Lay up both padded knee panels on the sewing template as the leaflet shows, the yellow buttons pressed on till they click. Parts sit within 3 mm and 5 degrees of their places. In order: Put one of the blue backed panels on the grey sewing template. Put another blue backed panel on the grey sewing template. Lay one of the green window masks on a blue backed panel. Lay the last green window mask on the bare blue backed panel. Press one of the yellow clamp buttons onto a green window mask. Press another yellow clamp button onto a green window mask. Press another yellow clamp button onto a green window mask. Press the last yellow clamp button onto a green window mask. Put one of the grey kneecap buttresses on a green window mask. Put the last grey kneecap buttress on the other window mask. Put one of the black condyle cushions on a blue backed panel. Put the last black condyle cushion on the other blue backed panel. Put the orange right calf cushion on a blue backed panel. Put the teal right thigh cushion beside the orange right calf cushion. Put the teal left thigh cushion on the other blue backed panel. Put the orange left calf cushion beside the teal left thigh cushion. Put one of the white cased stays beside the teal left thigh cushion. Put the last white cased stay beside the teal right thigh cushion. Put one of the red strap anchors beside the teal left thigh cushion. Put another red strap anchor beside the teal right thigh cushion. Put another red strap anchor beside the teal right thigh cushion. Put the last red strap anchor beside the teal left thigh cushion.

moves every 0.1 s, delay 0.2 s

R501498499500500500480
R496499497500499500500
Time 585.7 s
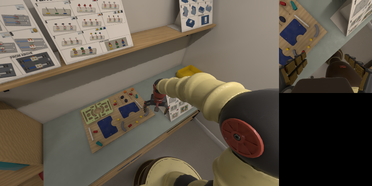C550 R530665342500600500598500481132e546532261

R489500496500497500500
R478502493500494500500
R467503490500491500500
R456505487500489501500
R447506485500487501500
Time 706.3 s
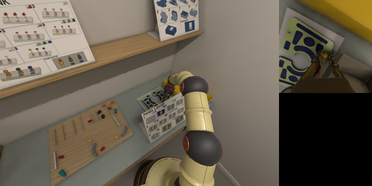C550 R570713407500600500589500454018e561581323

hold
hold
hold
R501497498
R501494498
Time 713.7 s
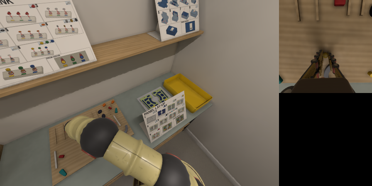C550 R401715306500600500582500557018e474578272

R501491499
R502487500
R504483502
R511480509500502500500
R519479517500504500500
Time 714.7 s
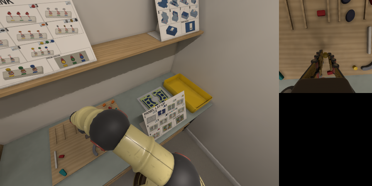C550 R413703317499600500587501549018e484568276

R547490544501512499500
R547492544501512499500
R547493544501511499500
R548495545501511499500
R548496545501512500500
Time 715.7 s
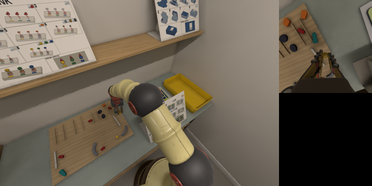C550 R460697364499600500600501510018e508564296

R547501544501510499500
R547502545501510500500
R547502545501510500500
R548504544501510500500
R547506543501509499500
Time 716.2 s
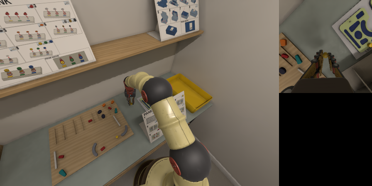C550 R486698390499600499599501489018e521571312

R543508540501508499500
R538510535501507499500
R530510529502506500500
R523511521502504500500
R515510512501502499500
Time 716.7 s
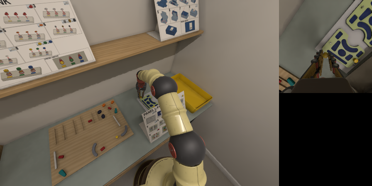C550 R506702410500600499597500475018e529580322

R508509505501501499500
R503504502
hold
hold
hold
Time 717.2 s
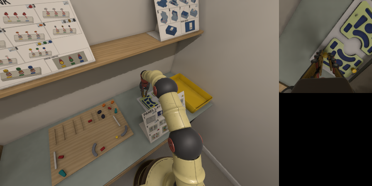C550 R513708416500600500596500471018e532586326

hold
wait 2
R500502497499500501500
R500505495
R501507496
R501506498500500501500
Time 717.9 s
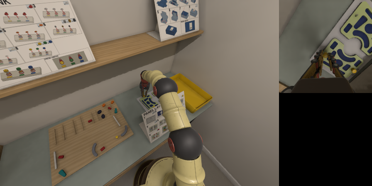C550 R513709416500600500596500471018e532587327

R500505499
R500503499
R501501498
hold
hold
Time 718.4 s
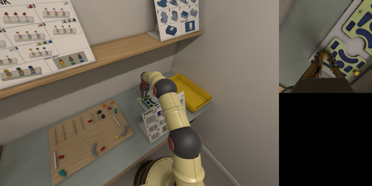C550 R513712416499600499596501471018e532589328

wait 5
R501499498
R501501498
R501504498
R501505498
R501506498
hold
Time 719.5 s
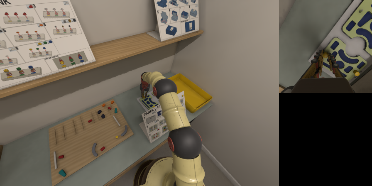C550 R513713416499600500596501471018e532589328

hold
hold
R501502497
R501499497
R501497497
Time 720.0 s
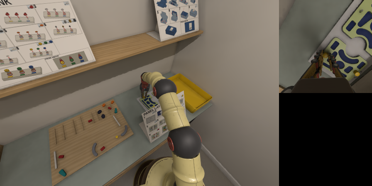C550 R513713417499600500596501471018e532590329

R501496497
hold
hold
hold
R501496498500500500511
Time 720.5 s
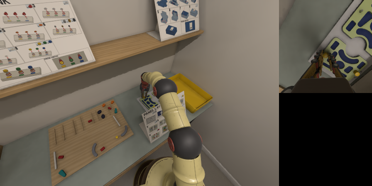C550 R513713415499600500596501471018e532588327

hold
hold
hold
hold
hold
R500497499
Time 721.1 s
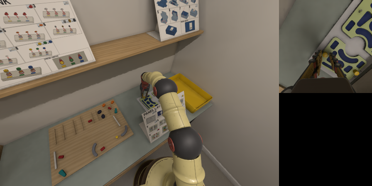C550 R513712416499600500596501471029e532588327

R500493499
R501488498
R501484498
R498480494
R492477486500499500500
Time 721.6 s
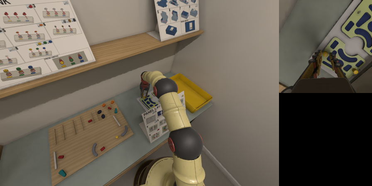C550 R513710415499600500596501471029e532587327

R484478473500497500500
R476480461500495500500
R471484452500494500500
R468487447500493500500
R467490445499492500500
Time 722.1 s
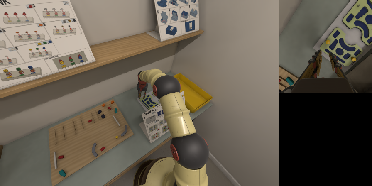C550 R504699401499600501597501477029e528573315

R467492444499491500500
R466494444499491500500
R466496443499490500500
R466497443499490500500
R466498443499490500500
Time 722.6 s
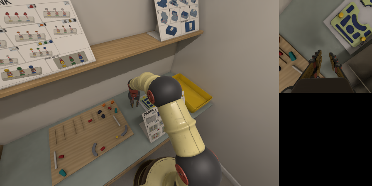C550 R488696375500600501600500491029e523562302

R466499444499489500500
R466501444499488501500
R466504444499488501500
R466505444499488500500
R467507447499488500500
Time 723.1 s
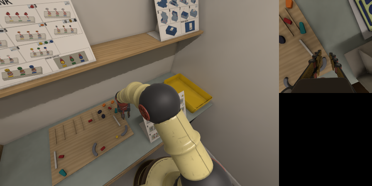C550 R469697344500600501599500513029e514555284

R470509451499489501500
R476512459499490501500
R481513468499492501500
R487513478499495501500
R493512487499497500500
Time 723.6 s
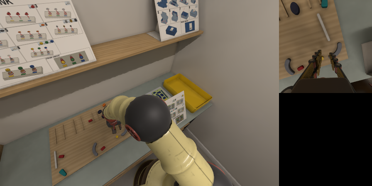C550 R456703323500600501595499530029e508555276

R498508494
R499503497
R500499499500500501500
hold
R501498499
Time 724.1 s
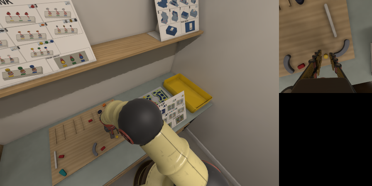C550 R453707318500600500594500533029e503557275

hold
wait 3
R503502493
R506506487
R506508486
R504507491500500501500
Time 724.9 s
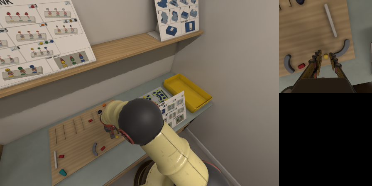C550 R453708317500600500594500533029e503557275

R502507496
R502509498
R501508499
R501505499
R501502499
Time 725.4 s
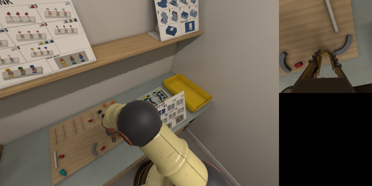C550 R454714313499600500594501533029e502560276

hold
R501499499
hold
hold
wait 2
R500498499500500500480
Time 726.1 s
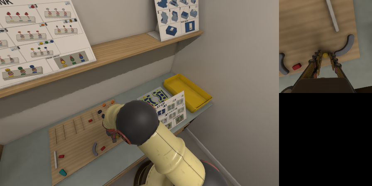C550 R454715313499600500594501533029e501560276

hold
hold
hold
hold
hold
hold
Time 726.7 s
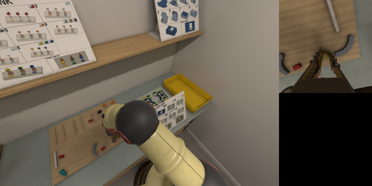C550 R454715313499600500594501533020e501560276

hold
R501497499
R501494499
R502489500
R502484501
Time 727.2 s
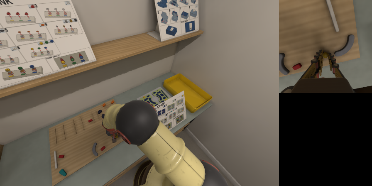C550 R454715313499600500594501533018e501560276

R505481507500502500500
R510480516500505500500
R517480528500507500500
R523482540500509500500
R528484548500511499500
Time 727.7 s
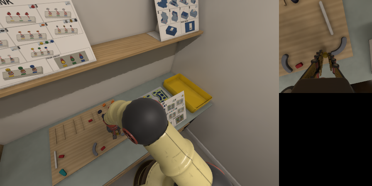C550 R458706321499600500596501528018e508555276

R531487553500513499500
R534488555501513499500
R536490555501512499500
R537492554501512499500
R538493555501512499500
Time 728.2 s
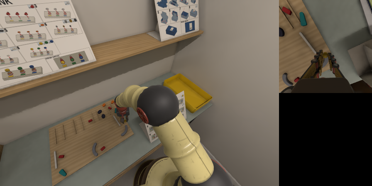C550 R472700345499600499600501509018e514556285

R539495554501512499500
R540496554501511500500
R541496553501510500500
R542497552501510499500
R542498552502510499500
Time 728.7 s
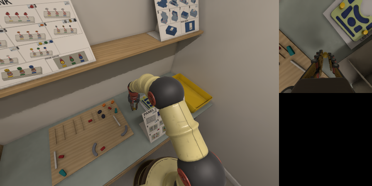C550 R492698374498600499599501488018e523560299

R542499551502510499500
R544500551501509500500
R545501550501509500500
R546502549501508499500
R546502548501508499500
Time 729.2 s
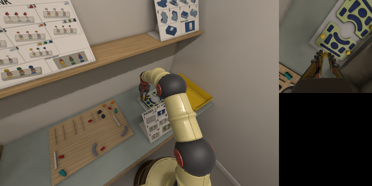C550 R516698404498600499595501469018e535573317

R546504547501508500500
R547506547501508500500
R546508544501507499500
R543509539501506499500
R536510532502505500500
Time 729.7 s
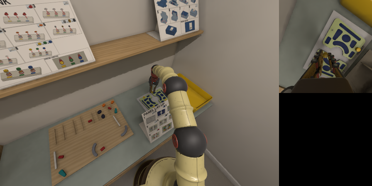C550 R537700426498600499590501457018e543587329

R529511524502504500500
R520511516501503499500
R511511508501502499500
R505507503
R502502499
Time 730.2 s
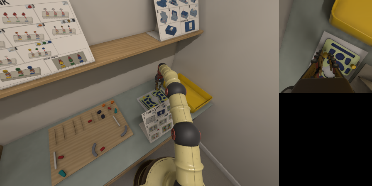C550 R552706441499600499587501450018e552606339

hold
R500499498
hold
hold
hold
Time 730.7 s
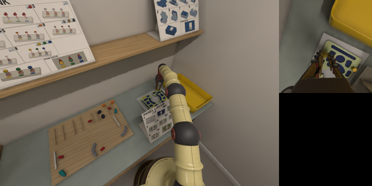C550 R553708441499600500587501450018e552609340

hold
hold
R500500499
R500502500
R500504500
R501505499
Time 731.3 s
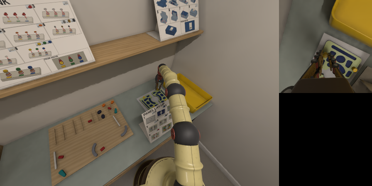C550 R553709442499600500587501450018e552609340

R501504498
R501503497
R500501498
hold
hold
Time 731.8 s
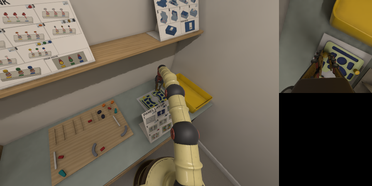C550 R553712442499600500587501450018e552612341

hold
R501499498
R501502498
R501503498
R501505498
R501506498500500501500
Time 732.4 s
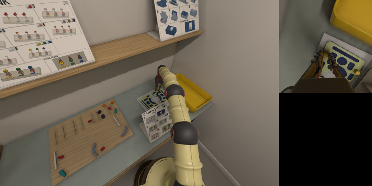C550 R552712442499600500587501450018e552612341

hold
hold
R500505498
R500502498
R500499498
R500497498
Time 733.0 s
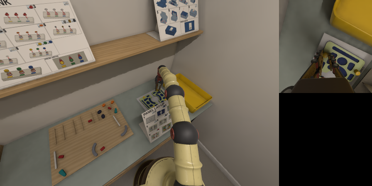C550 R552713443499600500587501450018e552614342

R501496498
hold
hold
hold
R500495498500500500511
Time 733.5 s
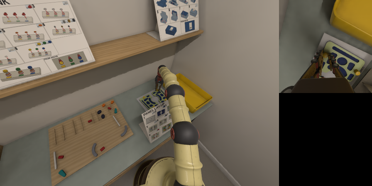C550 R552712442499600500587501450018e552612341

hold
hold
hold
hold
hold
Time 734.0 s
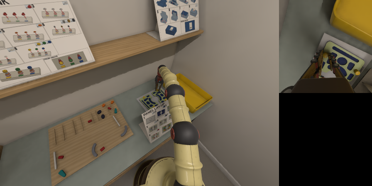C550 R552712442499600500587501450022e552612340

R501498498
R501494498
R501488498
R501484497
R495481492
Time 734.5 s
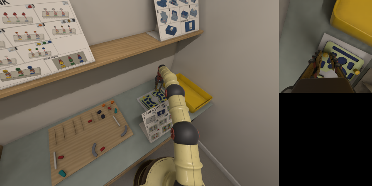C550 R552711442499600500587501450029e552612340

R487480483500498500500
R476481473501497500500
R467484464500496500500
R461486457500496500500
R457488454499495500500
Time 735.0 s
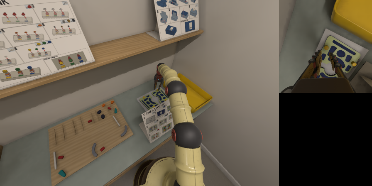C550 R545702434499600501588502453029e547594333

R455490451499495500500
R454492450499495500500
R454493450499495500500
R454493450499494501500
R454494450499493501500
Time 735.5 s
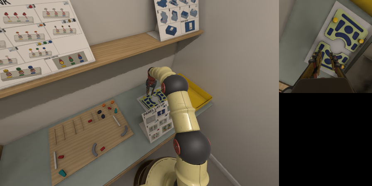C550 R525698413499600501592501460029e539577321

R454495450499493500500
R454496451499493500500
R453496451499493501500
R453497450499492501500
R454497450499492501500
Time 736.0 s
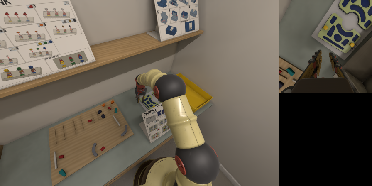C550 R501696388500600501596500471029e528565307

R454497450499491500500
R453498451500491500500
R453499450499491501500
R454499450499491501500
R454499451499490501500
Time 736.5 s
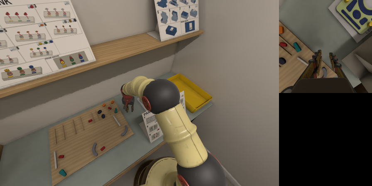C550 R477696362500600501599500486029e517559293

R454500451499490500500
R453501451499490500500
R453501451500489501500
R454502450500489501500
R454503450499489501500
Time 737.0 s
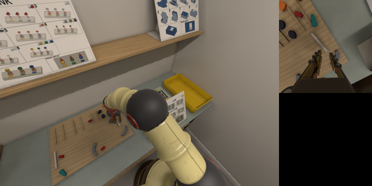C550 R453697337501600501600499503029e506557281

R453504451499490501500
R453506451499490501500
R455507453499490501500
R460508457499491501500
R466508464499492501500
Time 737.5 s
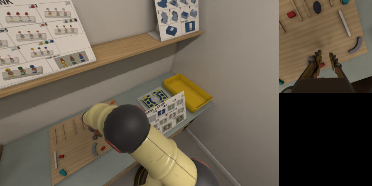C550 R427700309501600501597499524029e491560269

R473510471499494501500
R480510479500496501500
R489510487500497501500
R495506494
R499503498
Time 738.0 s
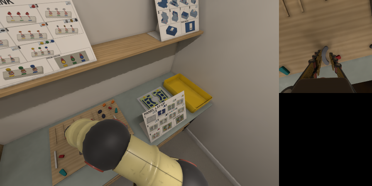C550 R413705295501600501594499534029e484565264

hold
hold
hold
hold
hold
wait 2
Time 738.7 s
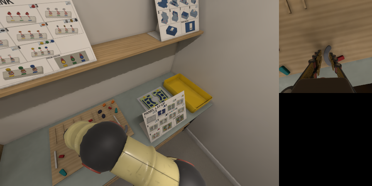C550 R411707293500600500593500536029e482566264

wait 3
R503502494500500500503
R506505489
R507507488
R504507491
R502509495
R502509498
R501507499
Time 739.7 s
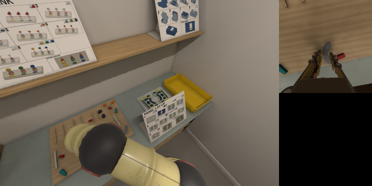C550 R413711290500600500593500536032e481568263

R501504499
R501502499
R501500499
hold
hold
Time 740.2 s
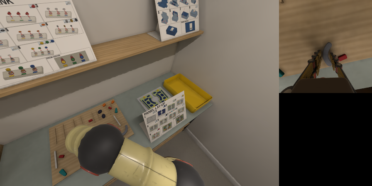C550 R413715289500600500593500536032e480569263

hold
hold
hold
R501498499500500500482
hold
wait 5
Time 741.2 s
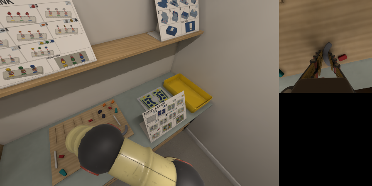C550 R413715289500600500593500536022e480569263

hold
R501497499500500501490
R501494499
R501489500
R502484501
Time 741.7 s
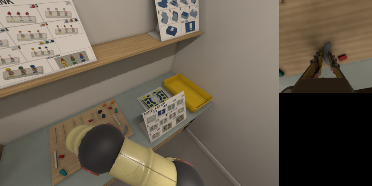C550 R413714289499600500593501536021e481569263

R507482507500501499500
R514482516500502499500
R523482527500502500500
R530483538
R536486544
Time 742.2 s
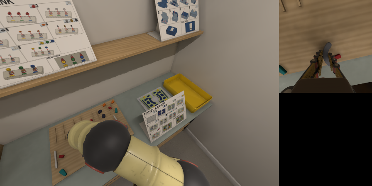C550 R417707295499600500594501534021e485565264

R540488549500498499500
R543490550501497499500
R545492550501497499500
R546493550501497499500
R547494550501496499500
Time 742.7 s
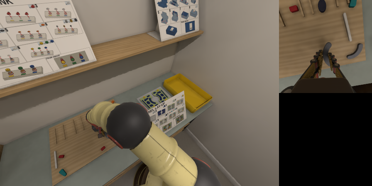C550 R438701321499600499593502536021e499559276

R548495549501496499500
R548496548501496499500
R549497548501495499500
R550498547501495499500
R550498546501495500500
